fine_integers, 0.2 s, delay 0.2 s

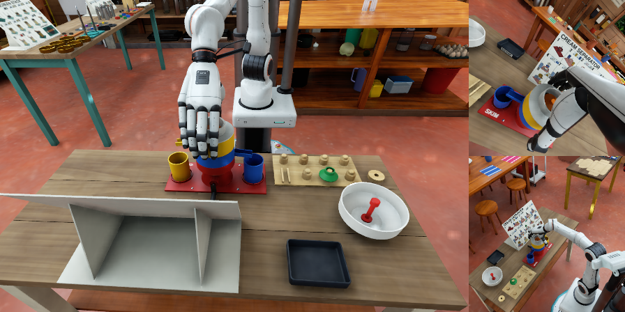R 589 -134 913, -1 1 -100, 100 -1 -1, 136, tips 21 -23 170, 30 153 174, 5 154 175, -18 155 170, -40 152 143. Camera 1170 -40 1328, -76 -5 -65, -5 100 -2
58942,-13421,91345,-22297,-21993,-1,13630,2122,-2342,17041,2992,15313,17384,541,15420,17485,-1764,15500,16974,-3973,15169,14268

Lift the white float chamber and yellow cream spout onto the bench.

58921,-13441,90819,-22325,-22013,-23,13630,2121,-1432,17314,2988,15092,17456,542,15210,17543,-1771,15446,17001,-3976,15167,14270
